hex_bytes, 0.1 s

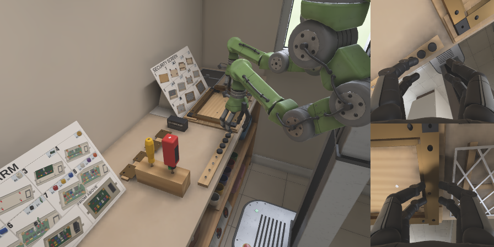R 259 620 1286, 0 100 0, 45 0 89, 22, tips 18 -19 145, 18 19 145, -18 20 145, -18 -19 145. L 198 582 827, 0 100 0, 87 0 49, 55, tips 18 35 146, 18 -35 146, -18 -35 146, -18 36 146. Base. Camera 676, -2 56 83, 100 3 0

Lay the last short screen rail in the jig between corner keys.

8017FF81E800800800F09800800800800800800800800800800800800800800800800800800903800800800800800800800800800800800800800800800
